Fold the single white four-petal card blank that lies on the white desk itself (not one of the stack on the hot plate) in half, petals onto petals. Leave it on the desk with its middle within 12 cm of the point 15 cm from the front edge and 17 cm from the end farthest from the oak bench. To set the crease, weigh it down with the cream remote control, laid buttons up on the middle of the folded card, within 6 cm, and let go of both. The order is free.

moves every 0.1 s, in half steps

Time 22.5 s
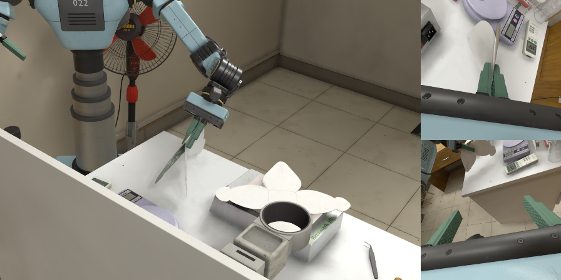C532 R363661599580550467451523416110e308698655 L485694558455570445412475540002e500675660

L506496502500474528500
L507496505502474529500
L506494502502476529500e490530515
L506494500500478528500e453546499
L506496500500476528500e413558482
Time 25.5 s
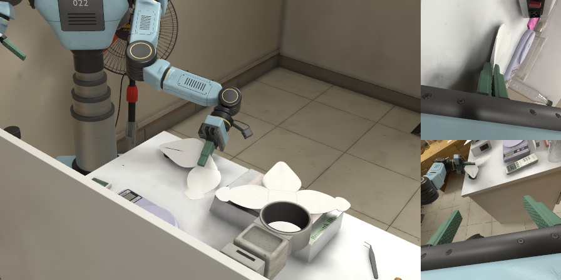C532 R363661599580550467451523416110e308698655 L495716568464553423478415452002e449670640

hold
L500500500500500500534
L499494502
L501490503e496484494
L502492505e499480491
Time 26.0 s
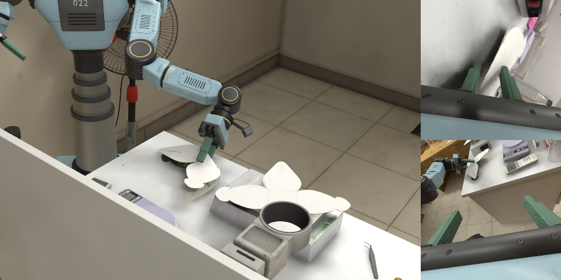C532 R363661599580550467451523416110e308698655 L495714568464553423478415452036e448668640

L505496510e500484494
L512498526e502486494
L519496539e505482493
L525494552e510474491
L526490557e515466489
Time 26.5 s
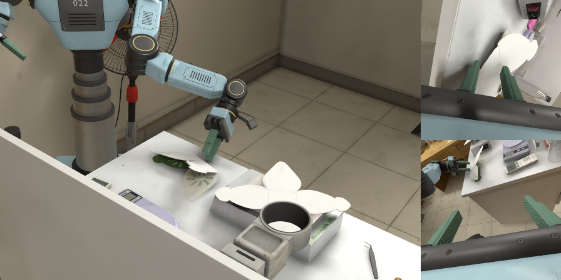C532 R363661599580550467451523416110e308698654 L500713578464553423478415452036e449663638

L523484553e517466489
L519480546e514468490
L514478531e512468492
L508480518e507476494
L502486507e503486497
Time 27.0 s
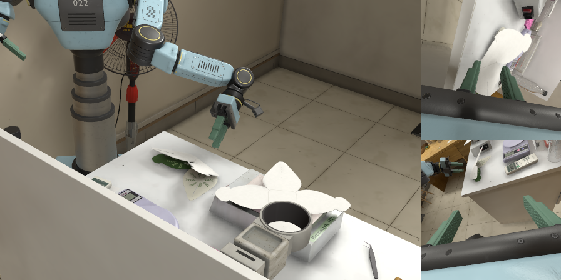C532 R363661599580550467451523416110e308698655 L503708586464553423478415452036e453655635

hold
hold
hold
hold
L500486489498504495539e501484496
L500470478496510488500e505466493
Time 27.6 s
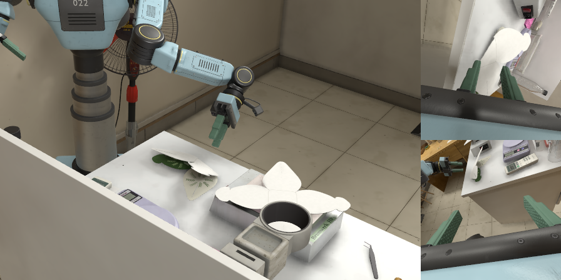C532 R363661599580550467451523416110e308698655 L503707586464553423476415453036e453653635

L493454467496516481500e501450492
L483446459493520478500e489450494
L471444453492522476500
L462450449493524474500
L453456448493524474500
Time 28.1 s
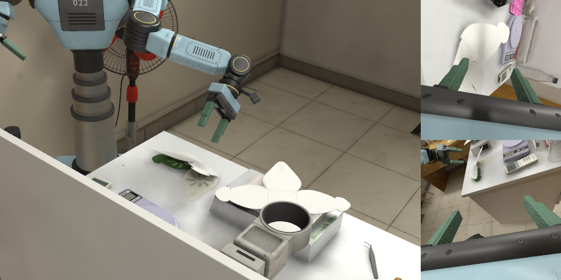C532 R363661599580550467451523416110e308698655 L498693575461556427451420465075e449643633

L447462448491524473500
L440468449491524473500
L437476451491524473500
L437482457492522476500
Re498500499 L444490462493518478500e473462503
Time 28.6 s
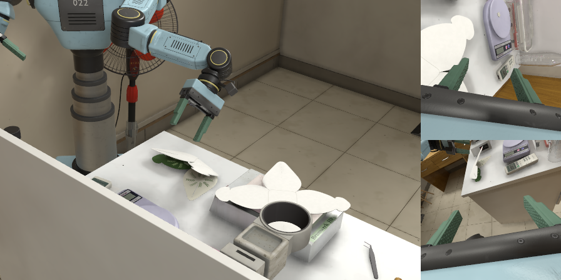C532 R363661599580550467451523416110e308698655 L482686562459560431427433484075e439641635

L441494463493518478500e487420501
L432492459492522476500e494408504
L426498459493524474500e495426509
L423504460493524474500e495448509
L424506463493524474500e495462507
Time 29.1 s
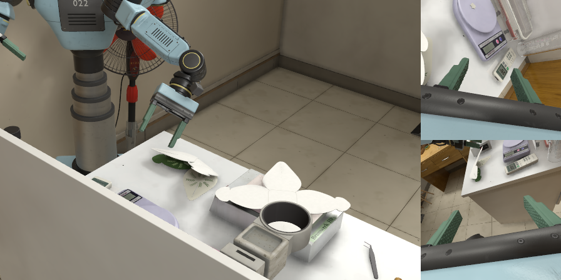C532 R363661599580550467451523416110e308698655 L464685551460564435413451505075e436623636

L426510463493524474500e493478506
L425516465493524474500e494488504
L425520465493524474500e495498502
L427524468493524474500e496506500
L428530470493524474500e497516497
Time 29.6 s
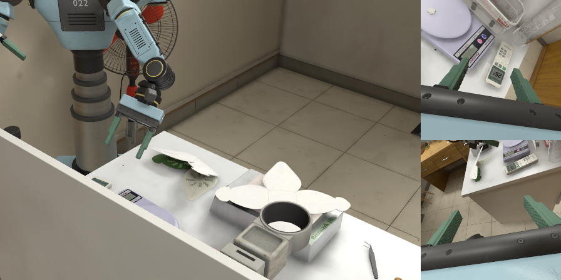C532 R363661599580550467451523416110e307698655 L443689542462570439408475529075e435620637

L431538474491524473500e495524496
L432546476491524473500e498534493
L439548479493522478500e502542494
L451546483496516483500e503546493
L463542490496510488500
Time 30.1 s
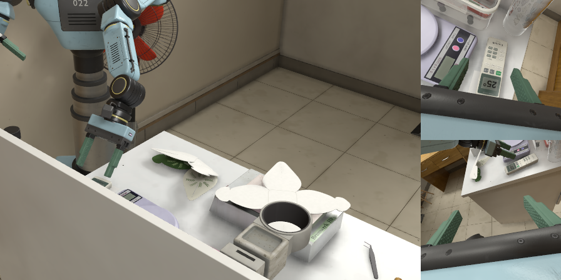C532 R363661599580550467451523416110e307698655 L427701536465573441412497548075e435630636

L474534496
L484524498
hold
hold
hold
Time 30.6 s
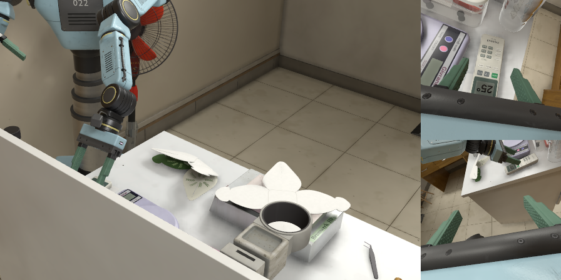C532 R363661599580550467451523416110e308698655 L422706535466573441413500550075e434635636

hold
hold
L501518498
L501538498
L500548500e504546500
L500544500e502548501
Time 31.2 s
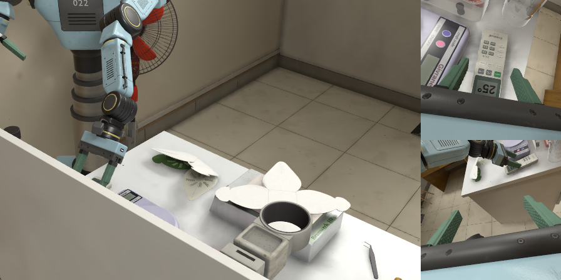C532 R363661599580550467451523416110e308698655 L423712535466573441413500550075e435641635

L498536499e506542502
L500524500e504528500
L500510500
hold
hold
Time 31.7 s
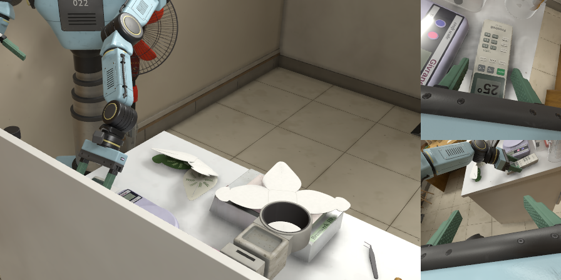C532 R363661599580550467451523416110e308698655 L422718535466573441413500550075e436647636

hold
L500500500500500500460
L500500500500500500460
L500500500500500500460
L500500500500500500490
L500502500500500500490
L500500500500500500490
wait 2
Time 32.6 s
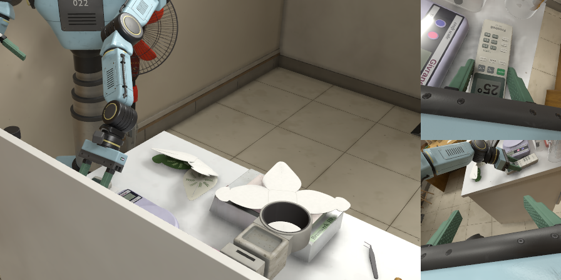C532 R363661599580550467451523416110e308698655 L423718535466573441413500550057e436647636

hold
hold
L502478501500502500500
L504452500500506500500
Re500500500 L511424500e499434497
L525414503500504500500e503420499
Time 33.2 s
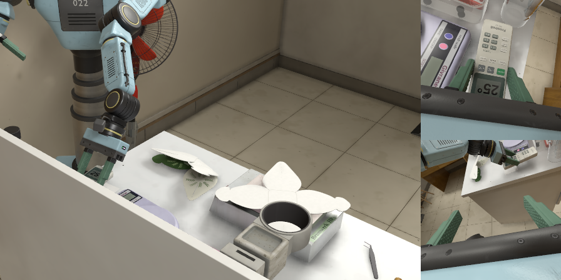C532 R363661599580550467451523416110e308698655 L424709535465574442415500552057e435639635

L548416508e504426501
L572430514500498500500e506440502
L591450520500492500500e509450504
L601466528500488500500e516454502
L604484535500482500500
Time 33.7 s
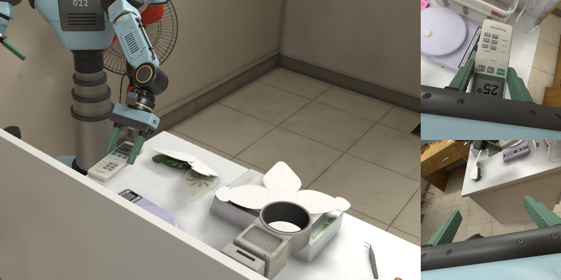C532 R363661599580550467451523416110e308698655 L447692540468573440412500547057e437623636

L603490539500478500500
L596494547500472500500
L591496554500466500500e498460512
L582500559500462500500e493462512
L578502560500462500500
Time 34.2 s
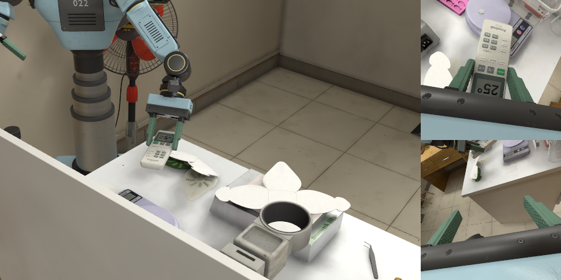C532 R363661599580550467451523416110e308698655 L469691552484573434403500523057e437612639

L573506562500462500500
L570512565500462500500e496478509
L558516561501466498500e498484506
L545518551503472499500
L528514538500480500500
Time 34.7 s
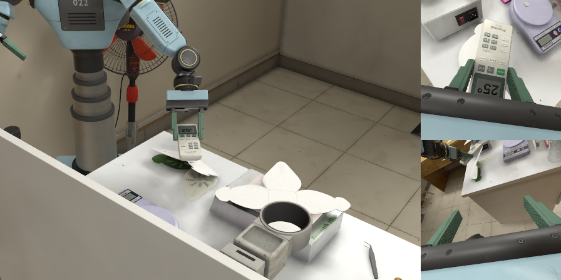C532 R363661599580550467451523416110e307698655 L487695569508574433401500489057e435608641

L520510527500486500500
L510504514
hold
hold
hold
hold
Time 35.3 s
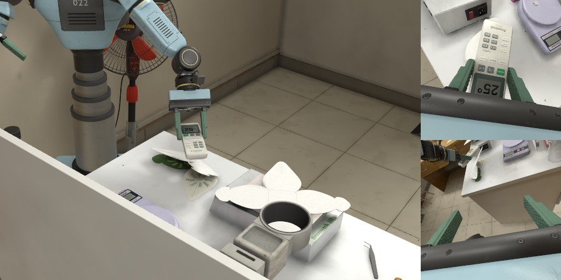C532 R363661599580550467451523416110e308698655 L489696572510574433401500485057e434608641

L498516495
L498532489
L499546487
L499550487
L498554489
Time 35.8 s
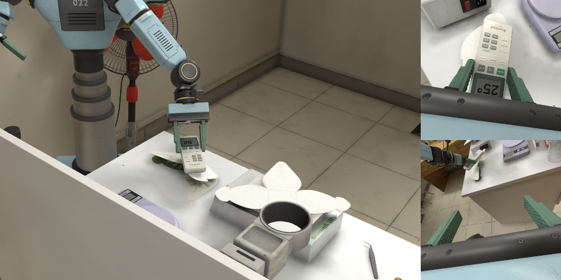C532 R363661599580550467451523416110e308698655 L488706569510574433401500485057e436615638

L498552489
L499546491
L498538493
L500528496
L498520499
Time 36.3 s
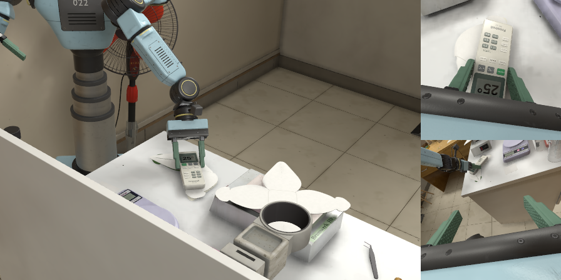C532 R363661599580550467451523416110e308698655 L488717567510573433401500485057e438625636

hold
hold
L500502500
hold
L500502500500500500521
hold
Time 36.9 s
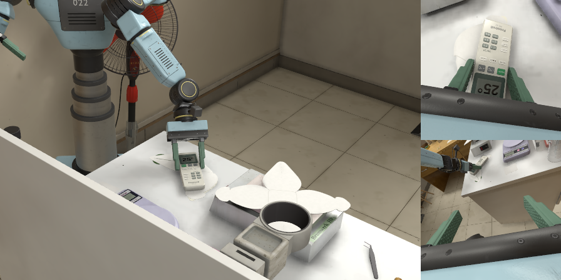C532 R363661599580550467451523416110e308698655 L488717567510573433401500485058e437626635

hold
hold
hold
hold
L502480507
L501458515
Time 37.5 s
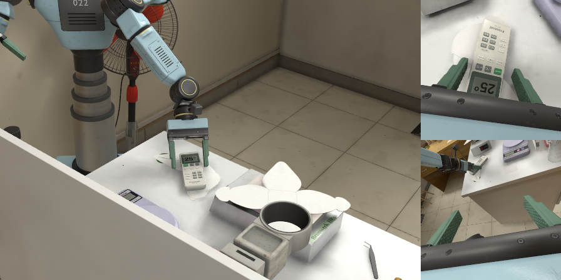C532 R363661599580550467451523416110e308698655 L488716567511573433401500485078e437625636

L504436523
L511424532
L520416542
L527418547
L531430544
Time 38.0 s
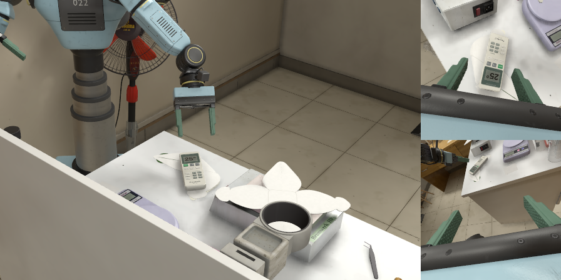C532 R363661599580550467451523416110e308698655 L492696576511573433401500485078e434609641

L530446539
L523460530
L516474519e513474511
L509488510
hold
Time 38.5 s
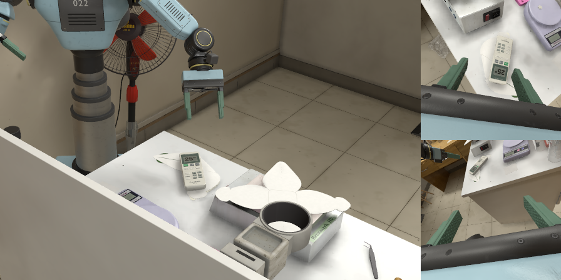C532 R363661599580550467451523416110e308698655 L497686584510573433401500485078e437600644

hold
hold
hold
hold
hold
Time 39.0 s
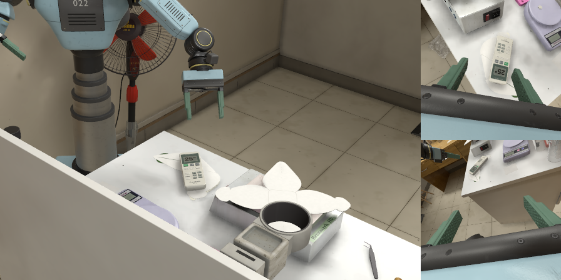C532 R363661599580550467451523416110e307698654 L497686583511573433401500485078e437600644

hold
hold
hold
hold
hold
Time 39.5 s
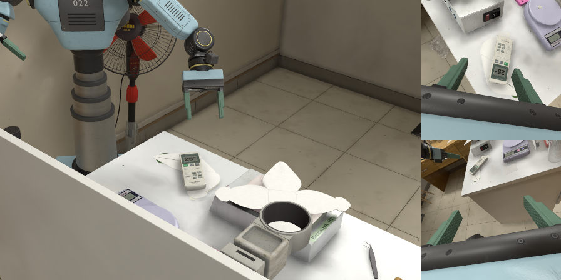C532 R363661599580550467451523416110e307698654 L497686583511573433401500485078e437600644

done
